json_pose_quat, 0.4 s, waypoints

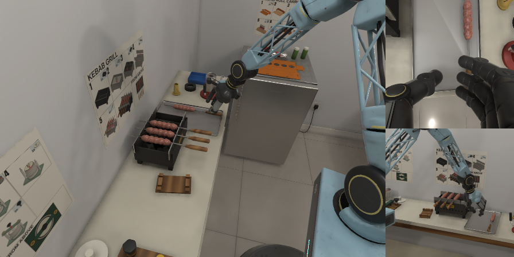R 660 -387 981, 45 -12 -89, 17 -96 22, 23, tips 0 -24 176, 30 22 178, 0 22 178, -30 22 178. Base. Camera 350 505 1658, 31 -68 -66, -89 -45 4
{"arm": {"position": [0.660, -0.387, 0.981], "rotation": [0.089, 0.965, 0.107, 0.222], "gripper": 0.023, "thumb": [0.000, -0.024, 0.176], "index": [0.030, 0.022, 0.178], "middle": [0.000, 0.022, 0.178], "ring": [-0.030, 0.022, 0.178]}, "base": [0.000, 0.000, 0.000]}

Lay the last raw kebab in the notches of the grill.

{"arm": {"position": [0.677, -0.472, 0.920], "rotation": [0.055, 0.991, 0.118, -0.020], "gripper": 0.024, "ring": [-0.030, 0.023, 0.178]}}
